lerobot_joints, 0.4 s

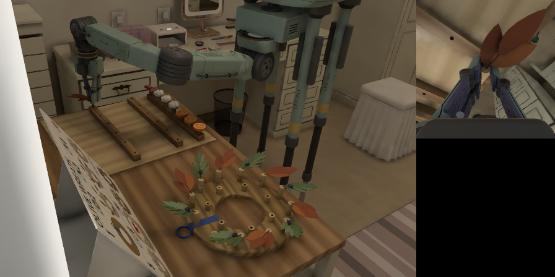R joints -1 100 85 85 80 95 72, 643 -386 69, 0 0 -100, 38 -92 0, 14. Torso joints 589. Base. Camera 1293 722 672, -65 -55 -52, -67 74 5
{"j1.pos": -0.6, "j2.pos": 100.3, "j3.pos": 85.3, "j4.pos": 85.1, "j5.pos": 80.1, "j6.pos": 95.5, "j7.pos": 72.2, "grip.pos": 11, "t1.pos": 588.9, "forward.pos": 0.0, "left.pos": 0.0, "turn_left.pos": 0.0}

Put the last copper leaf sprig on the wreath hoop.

{"j1.pos": -4.2, "j2.pos": 105.8, "j3.pos": 81.0, "j4.pos": 84.7, "j5.pos": 74.9, "j6.pos": 100.0, "j7.pos": 63.6, "grip.pos": 0, "t1.pos": 588.8, "forward.pos": -0.2, "left.pos": -0.1, "turn_left.pos": 0.0}
